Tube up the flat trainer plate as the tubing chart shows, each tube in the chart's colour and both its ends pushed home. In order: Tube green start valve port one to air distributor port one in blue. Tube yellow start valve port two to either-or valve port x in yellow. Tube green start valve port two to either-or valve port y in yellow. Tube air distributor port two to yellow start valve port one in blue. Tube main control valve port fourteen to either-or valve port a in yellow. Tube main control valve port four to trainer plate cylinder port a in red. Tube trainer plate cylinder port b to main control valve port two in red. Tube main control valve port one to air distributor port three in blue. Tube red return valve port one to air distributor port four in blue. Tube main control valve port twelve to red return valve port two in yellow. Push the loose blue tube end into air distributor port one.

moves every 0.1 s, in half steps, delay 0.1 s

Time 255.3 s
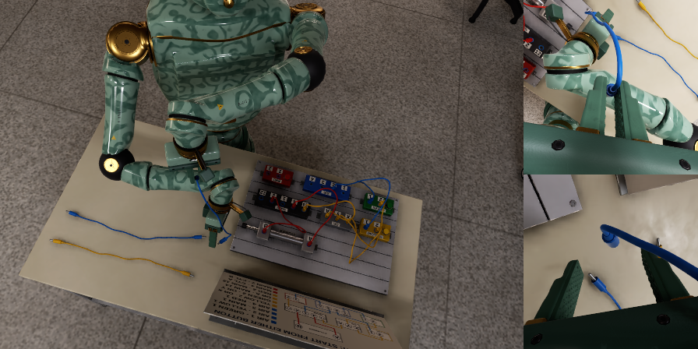C565 R485796328490589455474454415060e420745365 L477715341503599488403500478010e534667389

R526492491500500507500
R530492489500498507472
R524494490501498506500
R515498493499500504500
R508498496
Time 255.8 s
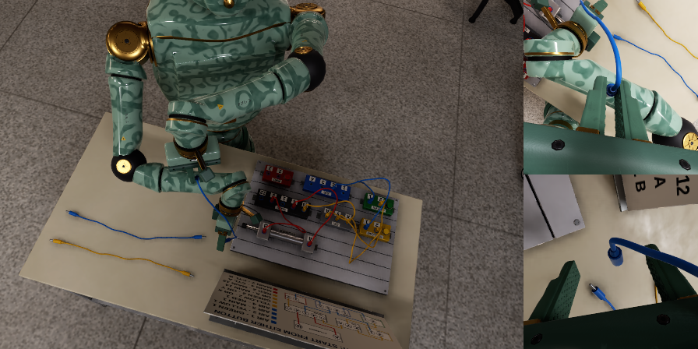C565 R492795326486588455477453415060e428744364 L477715341503599488403500478010e534667389

hold
hold
hold
hold
hold
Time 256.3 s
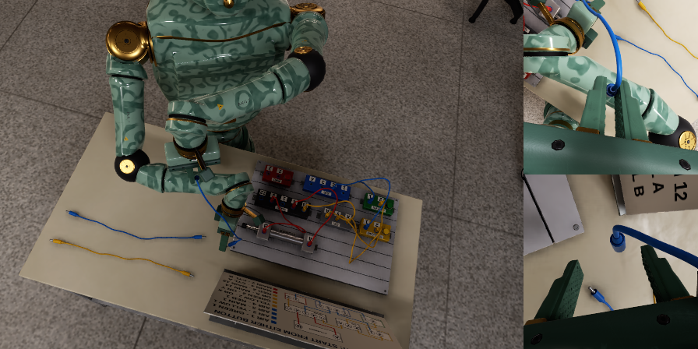C565 R493794325485588455478452415060e430743364 L477715341503599488403500478010e534667389

hold
hold
hold
hold
hold
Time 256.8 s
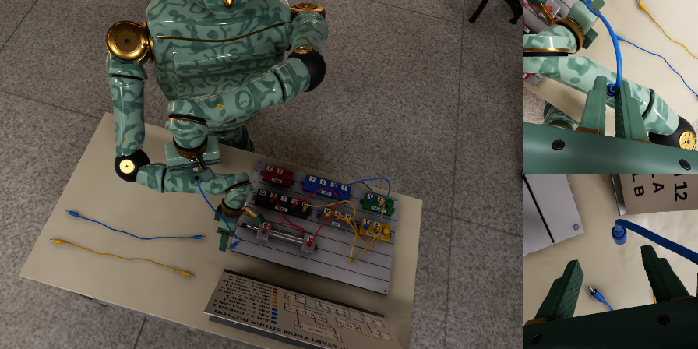C565 R493794325485588455478452415060e430743364 L477715341503599488403500478010e534667389

hold
hold
hold
hold
R511496495499498497490
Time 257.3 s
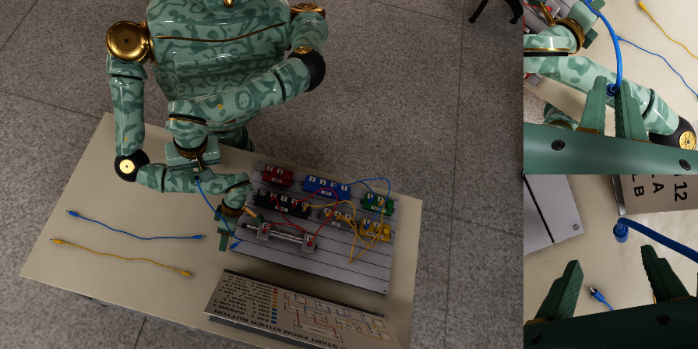C565 R493794325485588455478452415060e430743364 L477715341503599488403500478010e534667389

R523490487498494492481
R528488483496492488500
R528486483496494488490
R523488487498496489500
R518492491498496492469
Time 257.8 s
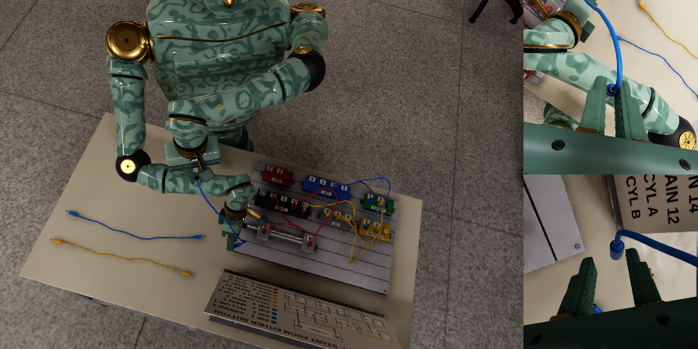C565 R498792322494588453478453415031e431742363 L477715341503599488403500478010e534667389

R511496495498496496500e499492497
R503498499
hold
R499496502
R501474503501502496500
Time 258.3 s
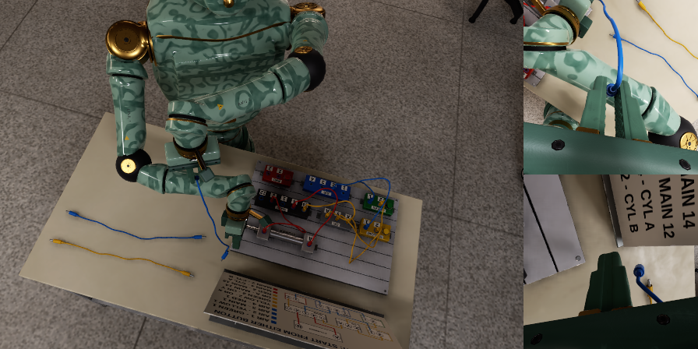C565 R501791320498587452478452415000e431741363 L477715341503599488403500478010e534667389

R504446505501502488500
R516422516505504482500
R530408530513508477500
R547410549516510472500
R562422565519510469500
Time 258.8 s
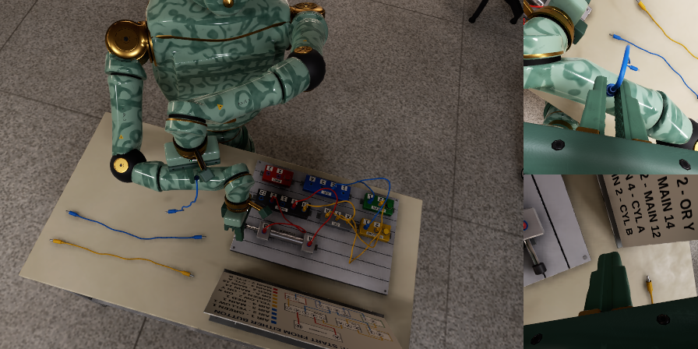C565 R504775324508589456469460414000e429736360 L477715341503599488403500478010e534667389

R576444576517508468500
R582468583515506467500 L501508506500502500500
R581498584515506467500 L520526509493516500500
R578520577514504469500 L545546516487532498500
R567538565510502471500 L570552526486542500500
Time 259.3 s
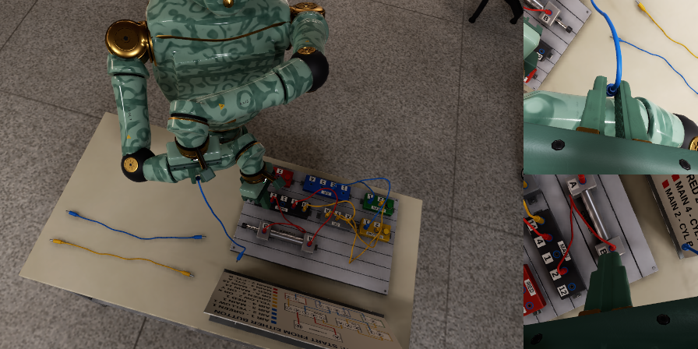C565 R524764345533589468454486412000e437737361 L479717342503599485402500483010e538668388

R550552551508500474500 L587550533486544500500
R536560539502500479500 L596548537487542501500
R526564530494500484500 L598544538489540502500
R520570521492500487500 L599544536492536502500
R513572513493500488500 L600544534493532503500e620568541
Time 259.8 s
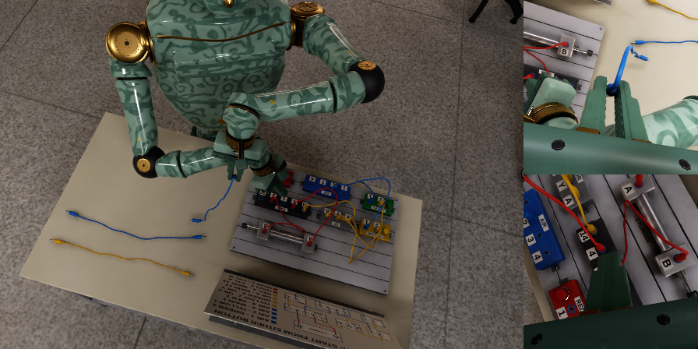C565 R537778358551581472452500412000e439752371 L502731351493595471403500523010e574677390

R506564509495500489500 L600544534493532503500
R502548504496500492500 L597544535492530502500
R499526502 L597546535493530503500
R497508501 L597548535492530504500
L597552532492530504500
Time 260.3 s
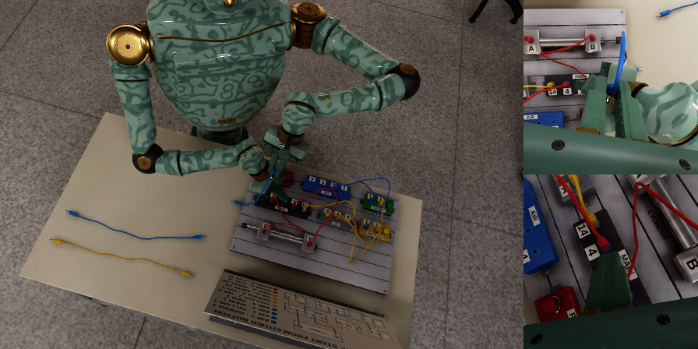C565 R539793360557576469452500412000e436760378 L532745363479592468416500554010e611700415

L594554533494530505500
L591558533494532505500
L589562532494532505500
L586566530493532507500
L581574526493530507500
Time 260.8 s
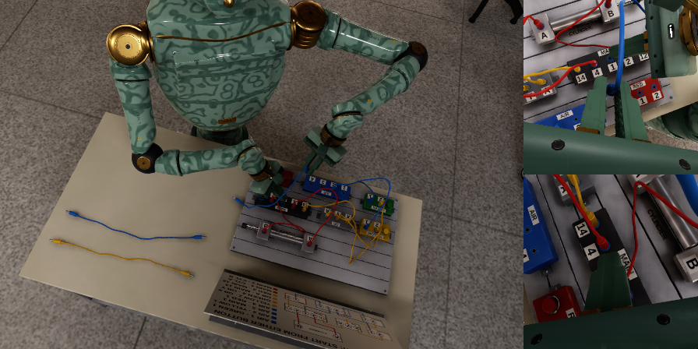C565 R539793360557576469452500412000e436760378 L555760371466589470433500574010e622709442

L572582525493518507500
L562588523492506509500
L546584517493502507500
L529576510495500507500
L513558506497500505500
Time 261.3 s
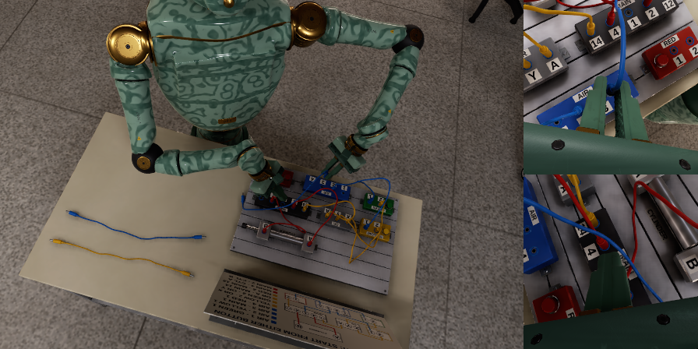C565 R539793360557576469452500412000e436760378 L574783378454583469445500583010e623712458

L505538503496500502500
L501518503
hold
hold
hold
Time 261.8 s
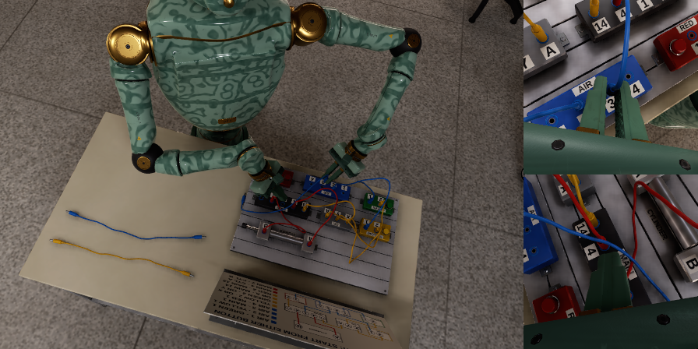C565 R539793360557576469452500412000e436760378 L575792379452581467445501583010e623715457

hold
hold
hold
hold
hold
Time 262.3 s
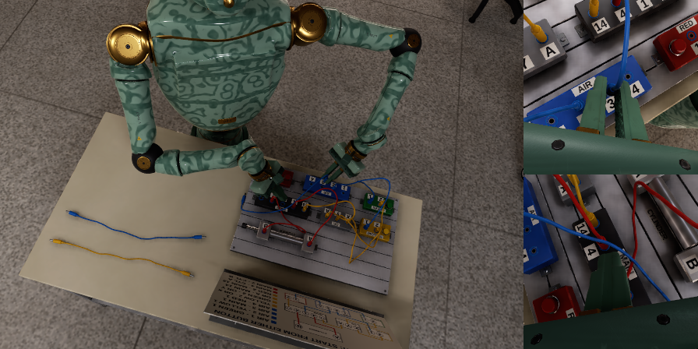C565 R539793360557576469452500412000e436760378 L575792379452582467445501583010e623715457

hold
hold
hold
hold
hold
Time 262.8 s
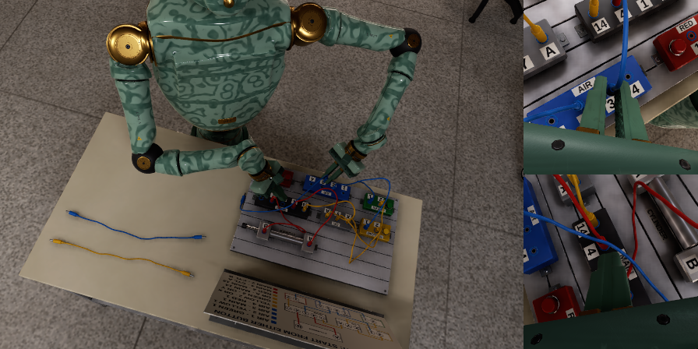C565 R539793360557576469452500412000e436760378 L575792379452582467445501583010e623715457

R484480509498500499523
R468458519
R453440526500500500500
R442430528e462486484 L498494499
R428438521501500503500 L497472498
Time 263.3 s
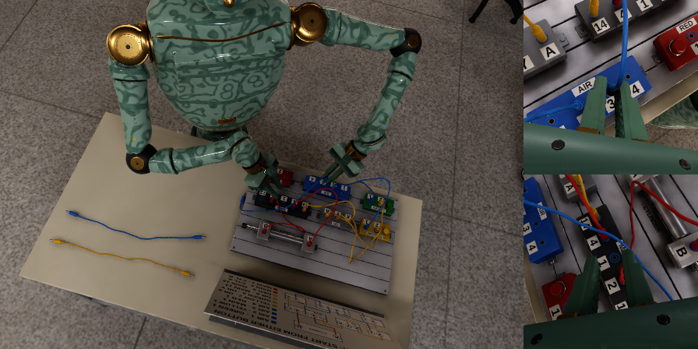C565 R533785364558575468452500412023e431759377 L575792379452581467445501583010e623715457

R414454512502500504500 L491446496
R406468503502500504500 L482422495
R401478495501500506500 L476406493
R399486492 L470404491503502495500
R399492489502502504500 L462408488510500490500
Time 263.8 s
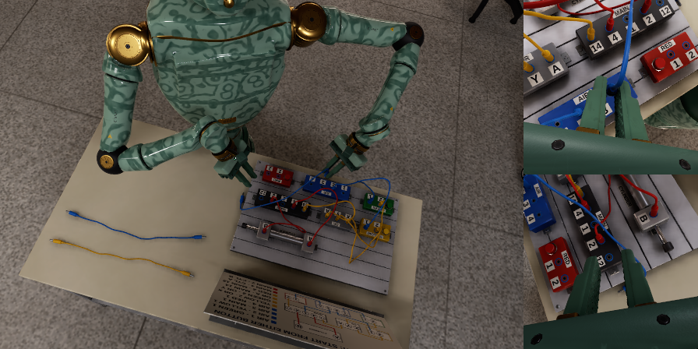C565 R509773366555577469452500412023e411754374 L572776378453582467444501583010e623710460

R401498481504502505500 L451412486513492485500e501488450
R404500471 L444418486514482483500e495482429
R404500466501500506500 L438426484514472483500
R404500466501500506500 L432434483514462483500
R403500472502500504500 L426440481516458484500
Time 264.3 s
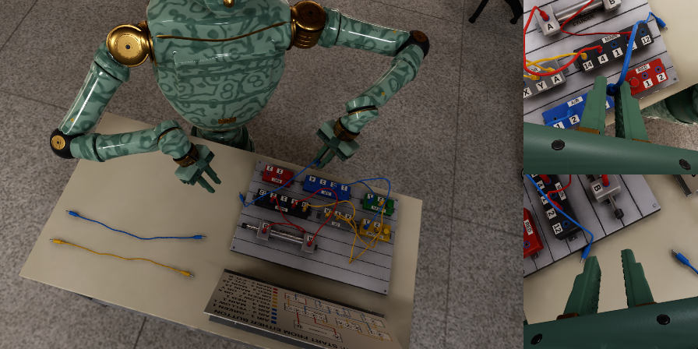C565 R482772359552580470451500413023e383742381 L558752374468591472434500575010e622706444

R404500478502500504500 L419446481518458488500
R417500487 L419446481520456489500
R436500498502500501540 L422444483520456489500
R465500515502500501540 L425440482518456491500
R490500529500500500540 L429436480519456494500
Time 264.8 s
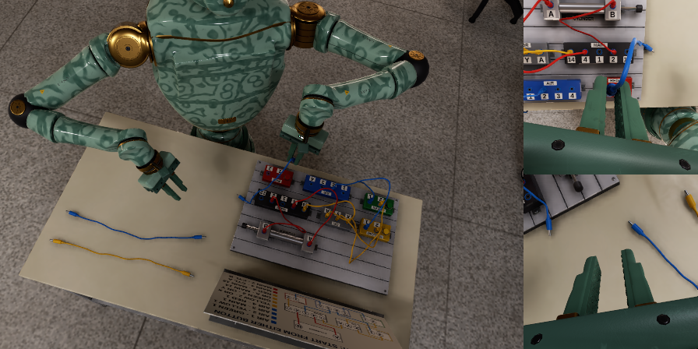C565 R457772354550582471451500413044e361724395 L535735367492598481408500539010e601684406

R500500522500502500513 L433430481514456497500
R503500507 L435424482504456501500
R510508500500502500500 L440420481500456500500
R517518492500506500500 L443420478500454500500
R525528488500510500500 L433436471499454502500
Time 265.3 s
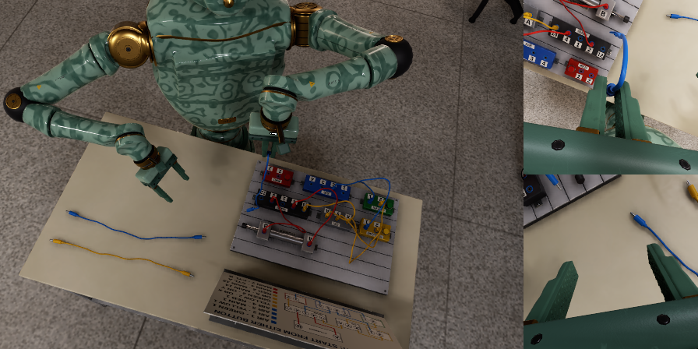C565 R458774357550582471449500414072e363727394 L517714361501599488400500496010e578661400

R532538485500512500500 L422456461499456502500
R536542483500514500500 L415480454499456502500
R537540482500514500500 L413502453497458501500
R533536484500512500500 L425514458497464501500e404514478
R528532488498512499500 L437518464497470501500e426534474
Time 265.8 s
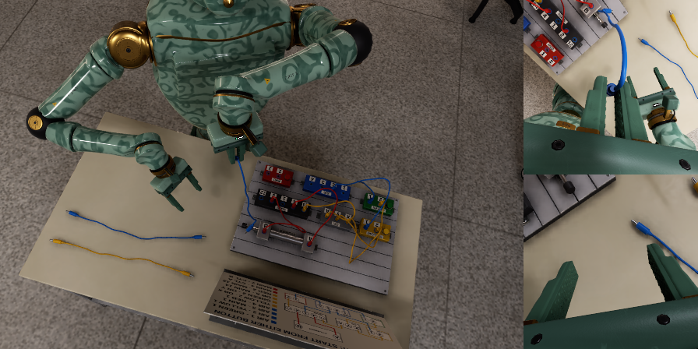C565 R467783353546582466440500420072e371739390 L497706350505599490409500458010e554655396

R523524491498510499500 L458518473499484502500e453540473
R516516494500506500500 L472514484e473534479
L486508493e489520488
R502500501 L497502498
hold
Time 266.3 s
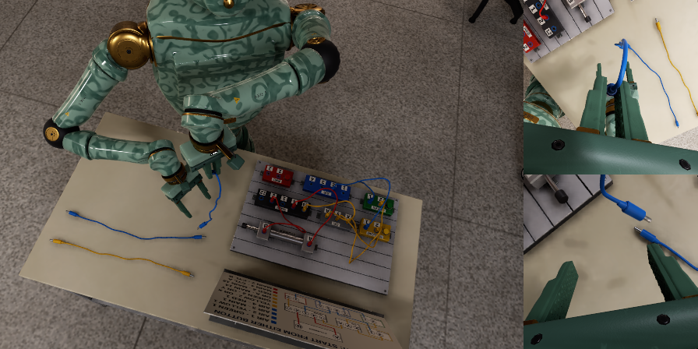C565 R472790351544582462435500424072e378746389 L486710343506599490416500446010e541662391

hold
hold
hold
hold
hold
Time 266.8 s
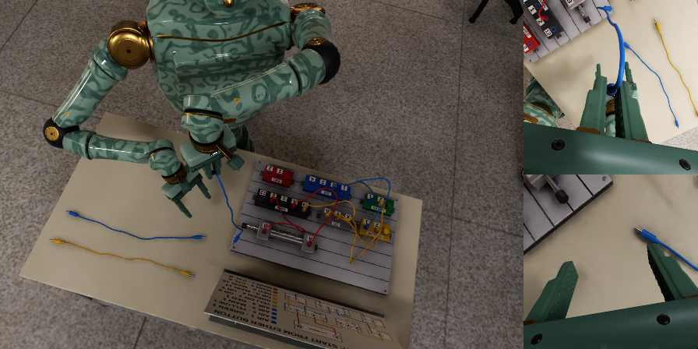C565 R472790351544582462435500424072e378746389 L486710343506599490416500446010e541663391

hold
hold
hold
hold
hold
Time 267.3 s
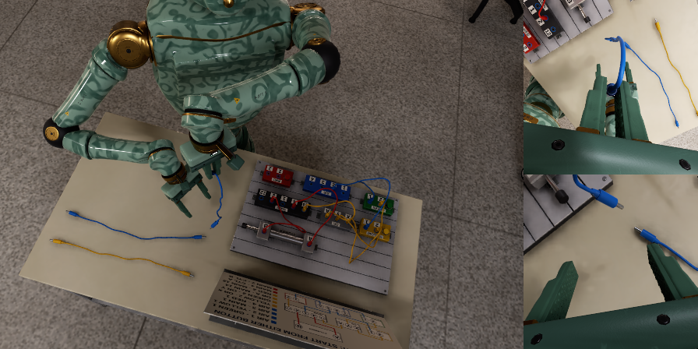C565 R472789351544582462435500424072e378746389 L486710343506599490416500446010e541663391

hold
hold
hold
hold
hold
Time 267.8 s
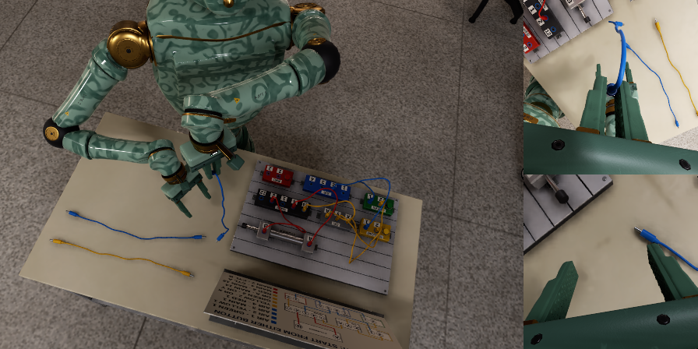C565 R472789351544582462435500424072e378746389 L486710343506599490416500446010e541663391

hold
hold
hold
hold
hold
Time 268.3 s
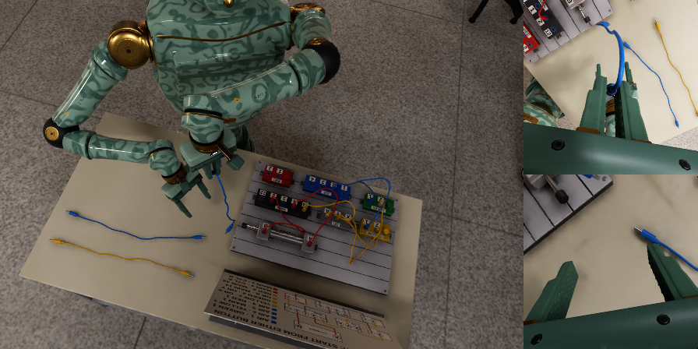C565 R472789351544582462435500424072e378746389 L486710343506599490416500446010e541663391

hold
hold
hold
hold
hold
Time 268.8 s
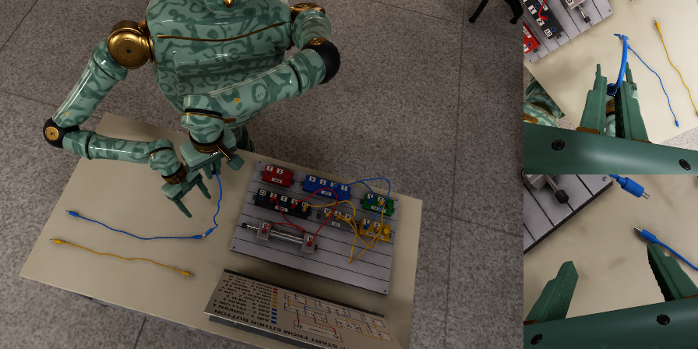C565 R472789351544582462435500424072e378746389 L486710343506599490416500446010e541663391

hold
hold
hold
hold
hold
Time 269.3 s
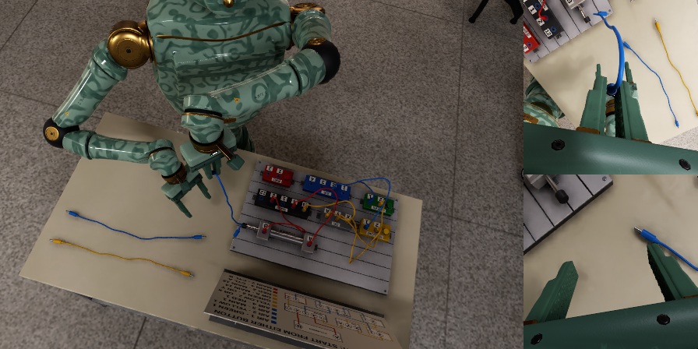C565 R472789351544582462435500424072e378746389 L486710343506599490416500446010e541663391

hold
hold
hold
hold
hold
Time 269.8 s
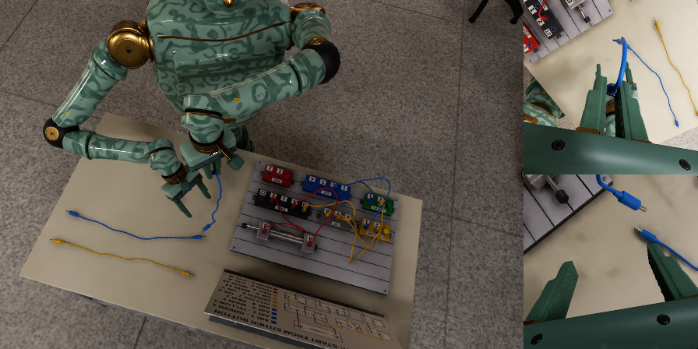C565 R472789351544582462435500424072e378746389 L486710343506599490416500446010e541663391

hold
hold
hold
hold
hold
